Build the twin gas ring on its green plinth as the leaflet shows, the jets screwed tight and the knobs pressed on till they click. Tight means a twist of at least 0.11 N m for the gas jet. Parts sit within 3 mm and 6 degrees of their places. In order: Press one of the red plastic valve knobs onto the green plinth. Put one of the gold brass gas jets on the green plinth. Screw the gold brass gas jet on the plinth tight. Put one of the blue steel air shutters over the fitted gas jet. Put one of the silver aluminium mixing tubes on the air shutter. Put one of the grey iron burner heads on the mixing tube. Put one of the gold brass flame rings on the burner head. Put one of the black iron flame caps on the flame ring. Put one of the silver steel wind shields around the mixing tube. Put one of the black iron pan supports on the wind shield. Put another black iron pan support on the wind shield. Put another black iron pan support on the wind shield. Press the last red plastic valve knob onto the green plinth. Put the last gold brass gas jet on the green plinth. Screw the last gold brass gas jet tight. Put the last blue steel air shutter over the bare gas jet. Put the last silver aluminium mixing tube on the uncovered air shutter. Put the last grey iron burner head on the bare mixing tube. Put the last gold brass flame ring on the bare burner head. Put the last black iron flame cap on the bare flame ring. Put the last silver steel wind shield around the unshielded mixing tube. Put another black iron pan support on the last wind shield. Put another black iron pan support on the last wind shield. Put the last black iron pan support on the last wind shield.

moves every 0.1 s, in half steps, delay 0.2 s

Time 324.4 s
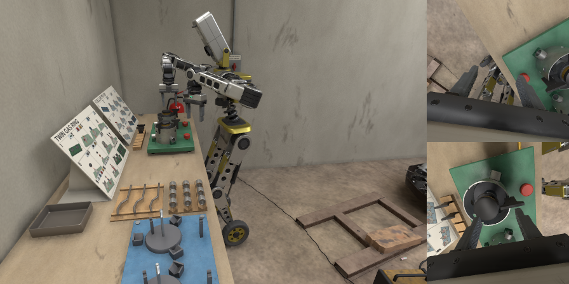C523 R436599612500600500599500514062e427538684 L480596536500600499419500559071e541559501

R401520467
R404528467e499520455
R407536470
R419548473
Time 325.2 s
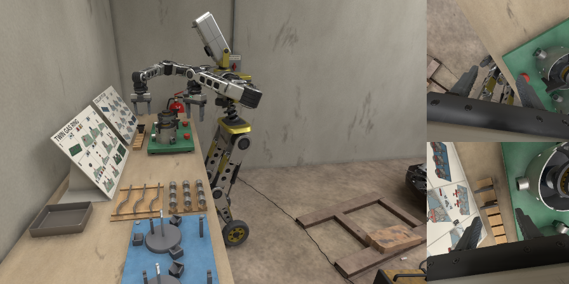C523 R397611600501600500599499513062e426551666 L480596536500600499419500559071e541559501

R494534497
R499518499
hold
hold
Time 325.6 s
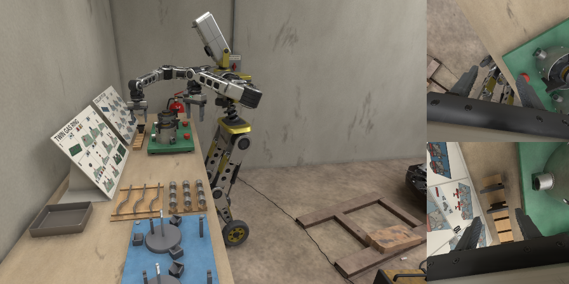C523 R393621599500600500599500514062e426557662 L480596536500600499419500559071e541559501

R500510500
R499522501
R501530501
R500530500
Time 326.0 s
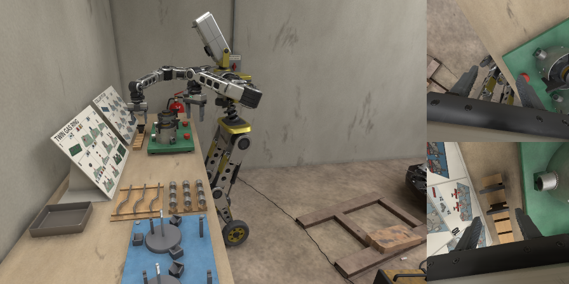C523 R393624599500600500599500514062e426557662 L480596536500600500419500559071e541559501

R500522500
R500516500
hold
R500504500
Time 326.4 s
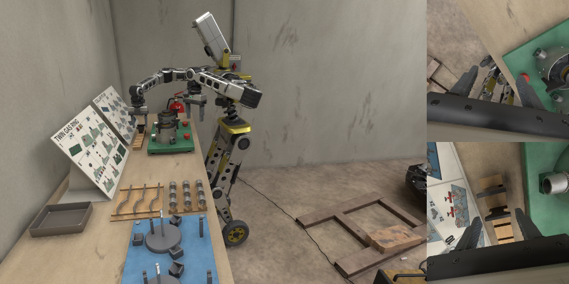C523 R393629599500600500599500514062e426560662 L480596536500600500419500559071e541559501

hold
R500500500500500500460
R500500500500500500460
R500500500500500500460
R500500500500500500490
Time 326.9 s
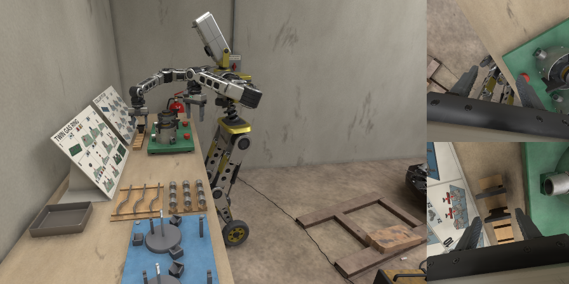C523 R393630599500600500599500514048e426561662 L480596536500600500419500559071e541559501

R500500500500500500490
R500500500500500500490
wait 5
R500484500
R500468500
R503446503500508500500
R507430507500518500500
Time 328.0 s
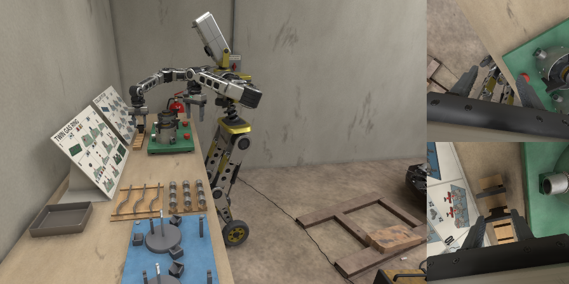C523 R393629599500600500599500514047e426561662 L480596536500600500419500559071e541559501

R519418518500536500500
R533420529500550500500
R546430541500558500500
R556442548501560499500
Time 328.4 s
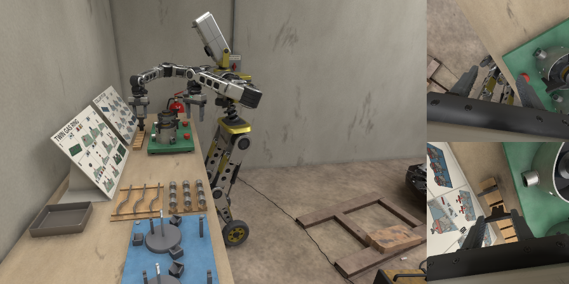C523 R396613601500600500600500494047e425553666 L480596536500600500419500559071e541559501

R564452555501560499500e506456569
R565460556501560499500e512456572
R564468558499558499500
R562476553500552497500
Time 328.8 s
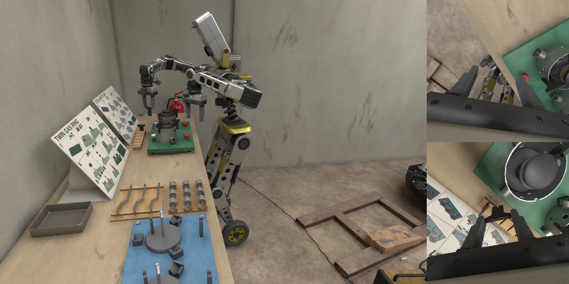C523 R408601612499600500588501452047e426542680 L480596536500600500419500559071e541559501

R555488547501542499500
R542500537501530499500
R525512523501516499500
R510518510501506499500
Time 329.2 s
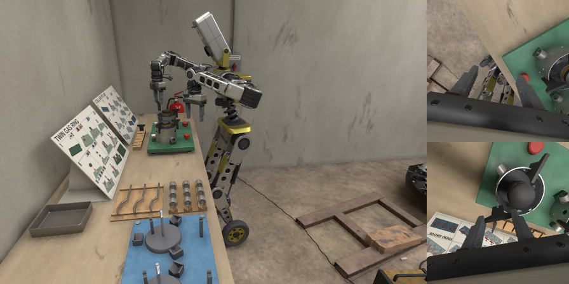C523 R421596623499600500566500425047e429536693 L480596536500600500419500559071e541559501

R501514501500502500500
R501504499
hold
hold
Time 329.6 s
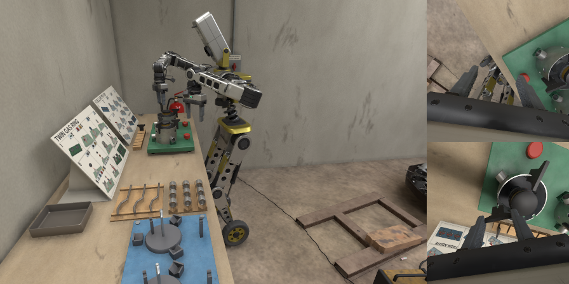C523 R423599625500600500562500421047e429537696 L480596536500600500419500559071e541559501

R500500500
R500502500
R500504500499502499500
R499506499
R497510500
R500512500
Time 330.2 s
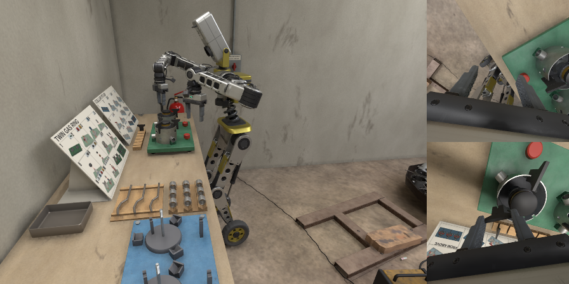C523 R423600625500600500562500421047e429537696 L480596536500600500419500559071e541559501

R501512501
R500510500
R500510500
R500512500
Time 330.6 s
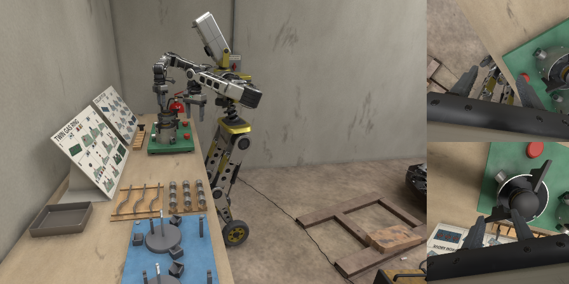C523 R423602625500600500561499421047e429538696 L480596536500600500419500559071e541559501

R500512500
R500510500
R500510500
hold
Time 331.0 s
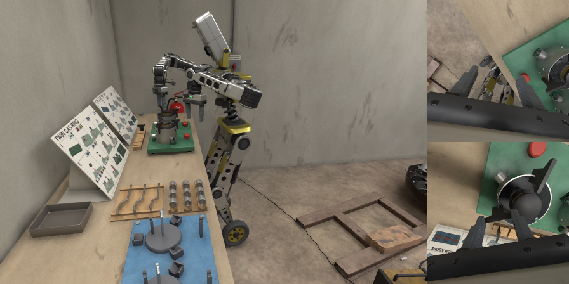C523 R423604625500600499561499421047e428539696 L480596536500600500419500559071e541559501

hold
hold
R500500500500500500515
hold
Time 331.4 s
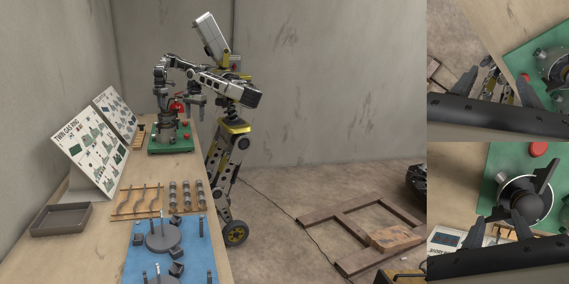C523 R423606625500600499561499421047e428540696 L480596536500600500419500559071e541559501

hold
hold
R500498500
R500494500
R500486500
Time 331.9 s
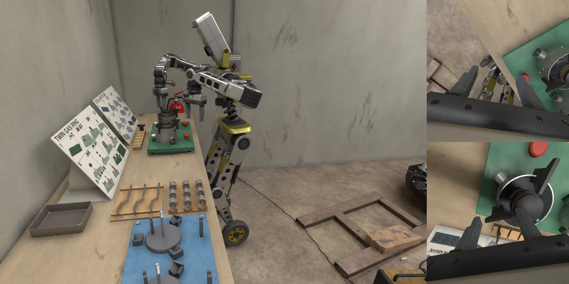C523 R423606625500600499561499421062e428540696 L480596536500600500419500559071e541559501

R500478500
R500474500
R500484500
hold
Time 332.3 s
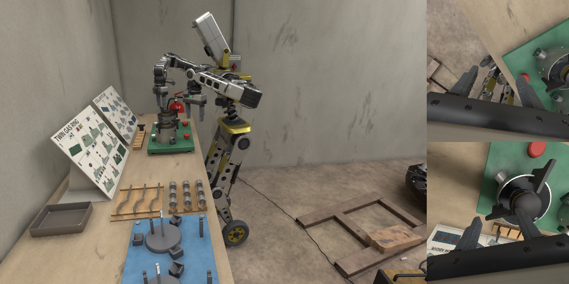C523 R423603625500600499561499421062e429539696 L480596536500600500419500559071e541559501

hold
R487506493500494500500
R474514487500486500500
R463520481500472500500e492510476
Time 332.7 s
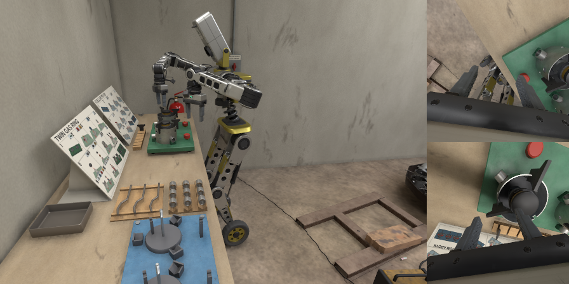C523 R423601625500600499561499421062e429538696 L480596536500600500419500559071e541559501

R454524479501458501500
R448528476501448501500
R444530475500444500500
R441532472500442500500
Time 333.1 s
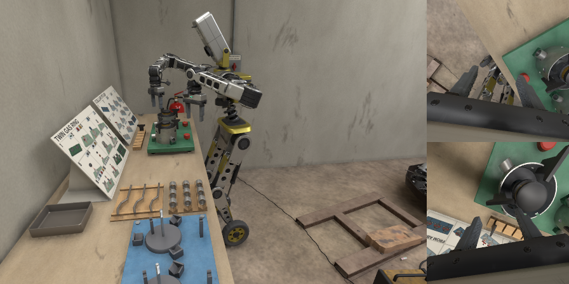C523 R417604622500600500572500431062e427541692 L480596536500600499419500559071e541559501

R441534472499440501500
R446534473499442501500
R450534477499446501500
R457534479500452500500
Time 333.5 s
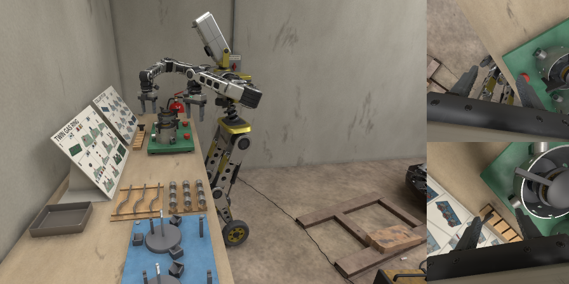C523 R403612615500600500596500472062e425548683 L480596536500600499419500559071e541559501

R464530483500460500500
R476528488499474501500
R484524493499486501500
R493514496
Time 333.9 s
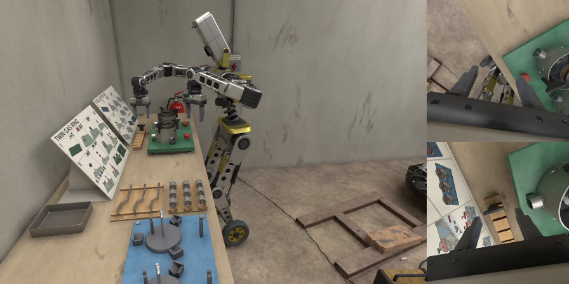C523 R393619611501600501600499507062e424554675 L480596536500600499419500559071e541559501

hold
hold
hold
R499512501
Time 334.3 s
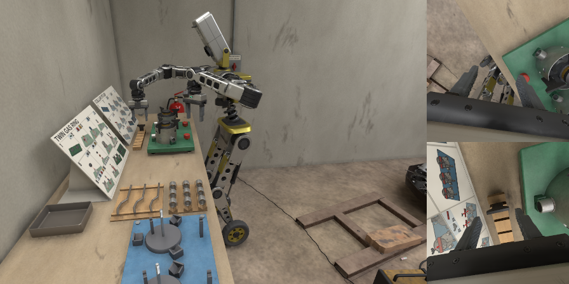C523 R392622610500600500599500514062e424556673 L480596536500600500419500559071e541559501

R500524503500498500500
R501530501
R500528500
R500522500
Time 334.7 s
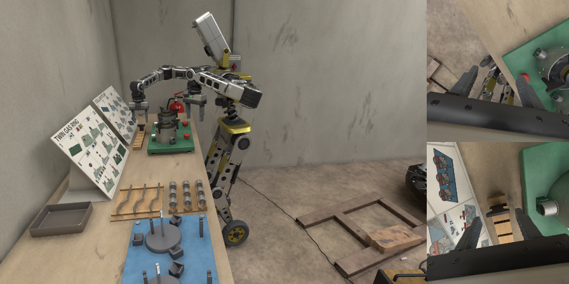C523 R391625610500600500599500514062e424557673 L480596536500600500419500559071e541559501

R500514500
R501508499
hold
hold
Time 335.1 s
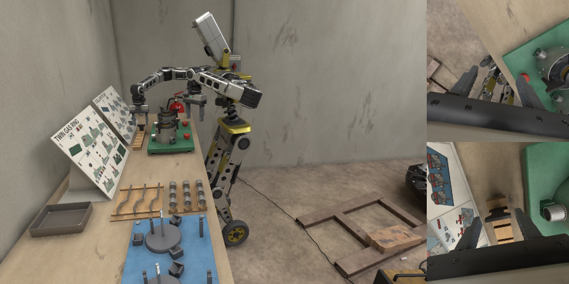C523 R391630610500600500599500514062e424560673 L480596536500600500419500559071e541559501

R500500500500500500460
R500500500500500500460
R500500500500500500460
R500500500500500500490
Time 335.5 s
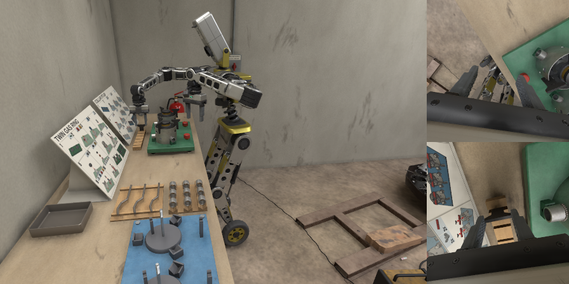C523 R392630610500600500599500514047e424560673 L480596536500600500419500559071e541559501

R500500500500500500490
R500500500500500500490
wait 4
R500486500
R500468500
R503446500500492500500
R507430498500482500500
R522422494500464500500
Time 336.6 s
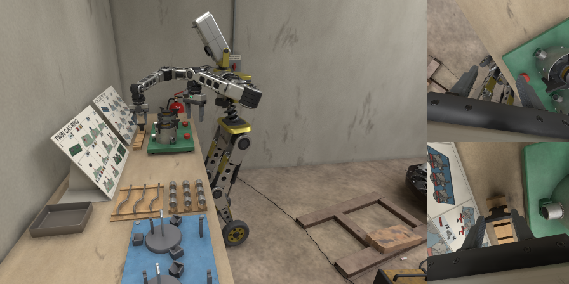C523 R392628610500600500599500514047e424559673 L480596536500600500419500559071e541559501

R538422489500450500500
R552430486500442500500e506458506
R563440483500440500500
R570452481500440500500
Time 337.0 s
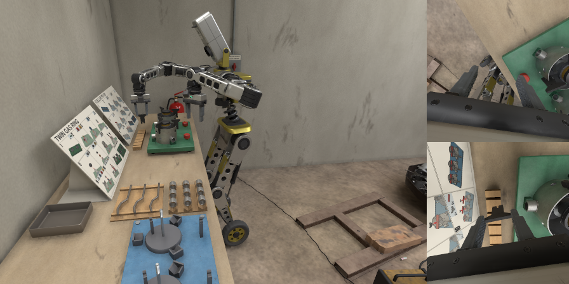C523 R395613609500600500594500533047e424551675 L480596536500600500419500559071e541559501

R576458481501442499500
R576466481501444499500
R572474480500448500500
R563488483500460500500
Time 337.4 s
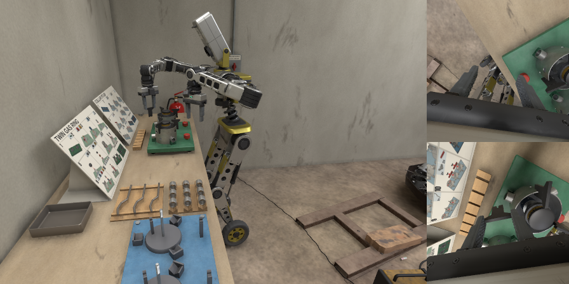C523 R411600605500600500567500574047e426544675 L480596536500600500419500559071e540559501

R552498486501472499500
R531510491500484497500
R513516495499492499500
R503512500500498500500
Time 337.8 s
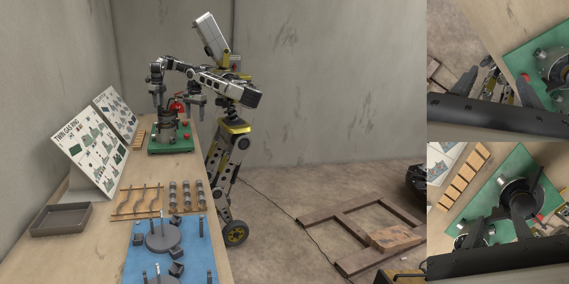C523 R424597601499600500541500591047e426542673 L480596536500600500419500559071e540559501

hold
R500502500
hold
hold
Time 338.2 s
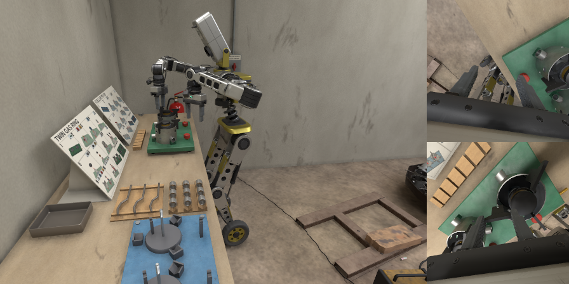C523 R426599601500600500538500593047e426543673 L480596536500600500419500559071e540559501

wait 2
R500502500499498501500
R500506500
R500508500
R500510500
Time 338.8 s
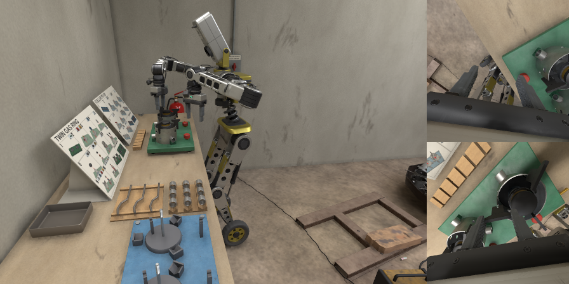C523 R426599601500600500537500593047e426543673 L480596536500600500419500559071e540559501

R500512500
R500512500
R500510500
R500510500
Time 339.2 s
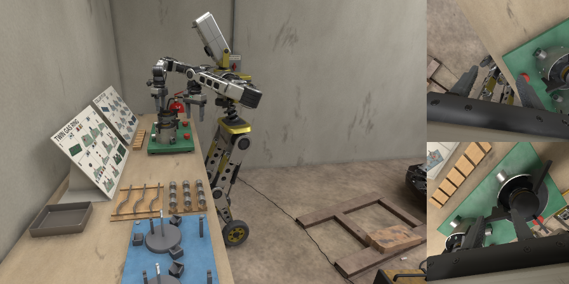C523 R426602601499600500537500593047e426545673 L480596536500600500419500559071e540559501

R500512500
R500512500
R500510500
R500506500
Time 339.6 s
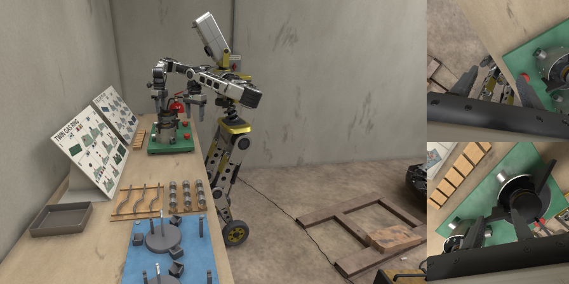C523 R426604601499600500537500593047e426546673 L480596536500600500419500559071e540559501

hold
R500500500
hold
R500500500500500500515
hold
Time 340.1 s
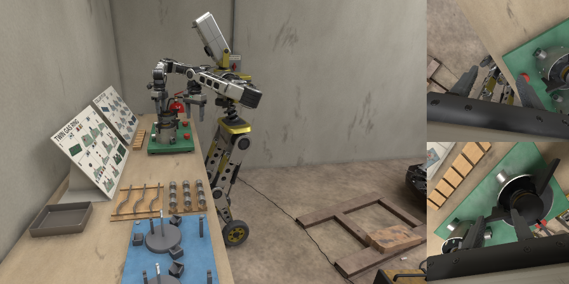C523 R426606601499600500537500593047e425547673 L480596536500600500419500559071e540559501

hold
R500496500
R500490500
R500482500
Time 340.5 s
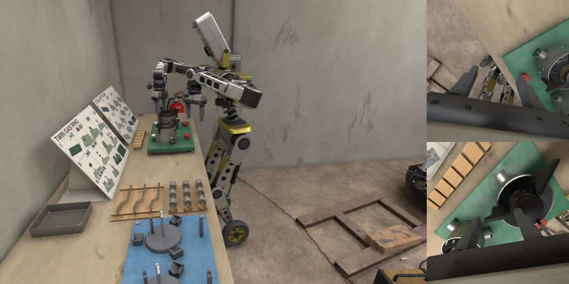C523 R426606601499600500537500593062e425547673 L480596536500600500419500559071e540559501

R500476500
R500480500
R500490500
hold
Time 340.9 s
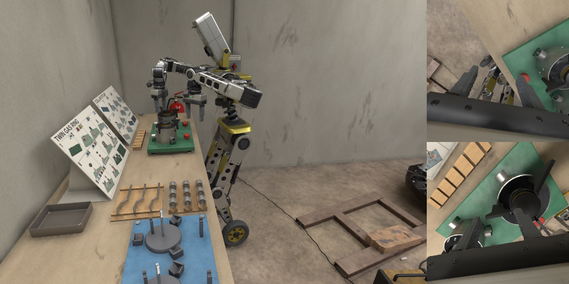C523 R426602601499600500537501593062e426545673 L480596536500600500419500559071e540559501

hold
R500498517e500492517
R502496538e500488538
R505492562500498500500
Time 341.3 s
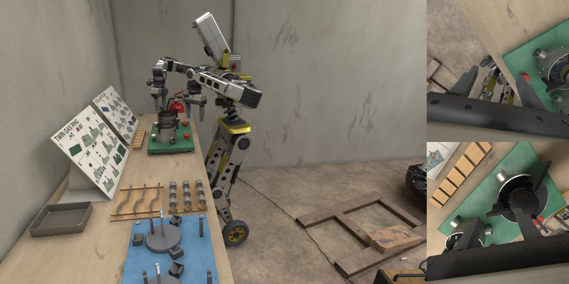C523 R426601601499600500537500593062e426544673 L480596536500600500419500559071e540559501

R508490582500494500500
R508486599501492499500
R510486609501492499500
R510486611501492499500
